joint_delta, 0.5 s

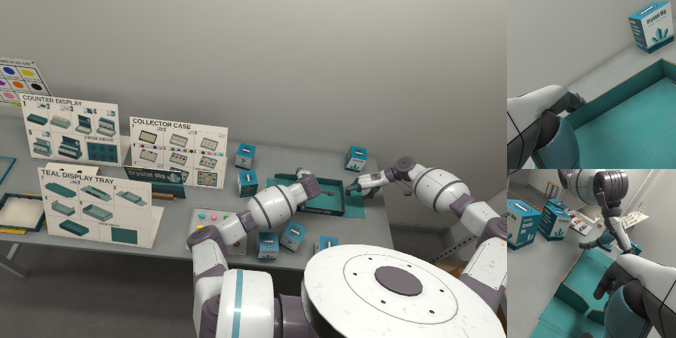R joints 81 52 -99 71 138 -60 -93, 674 -315 77, -4 14 -99, 2 99 14, 38, tips 22 18 143, 22 98 144, 8 54 93. L joints 47 16 -59 91 9 -78 59, 694 -68 41, 1 -1 -100, -100 -1 -1, 119, tips 21 45 129, 32 -153 142, 6 -152 150. Torso joints 559. Base. Camera -90 224 1269, 58 -4 -81, 6 -99 9

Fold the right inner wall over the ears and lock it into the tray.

R497504506482512476485501t500500500i500501500m500500500 L496500494497484510506500t501496504i500504503m500500500 T499 B500500500
